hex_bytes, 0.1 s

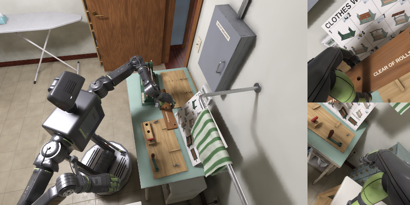R -206 920 179, 1 100 0, 96 -1 26, 96, tips 15 -12 123, 21 106 124, 4 106 125, -13 107 122, -28 104 102. L 112 994 668, 0 100 -1, -98 0 -21, 61, tips 15 -9 125, 23 -85 126, 6 -85 125, -11 -43 56, -22 -42 51. Base. Camera 1212, 2 81 58, 100 -3 0

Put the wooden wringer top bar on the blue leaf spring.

8008008008008008000008008008008008008008008008008008008008008008006C282E79280080080083C800800800800800800800800800800800800800800800800800800
